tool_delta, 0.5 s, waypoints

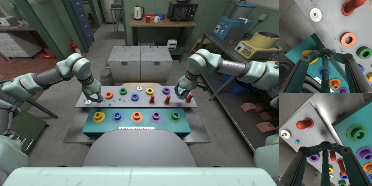R 258 455 360, 0 100 1, -89 1 -45, 7, tips 0 -11 146, 10 6 146, -10 6 146. L -250 459 333, 0 100 1, 6 -1 100, 8, tips 0 12 146, 10 -5 146, -11 -6 146. Base. Head 0 50. Camera 618, 0 77 64, 100 0 0

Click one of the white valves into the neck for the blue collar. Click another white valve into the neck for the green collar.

R575583497499501503493t500515491i480488486m520488486 L400438494501500503492t500488494i485508490m515510490 B500500500
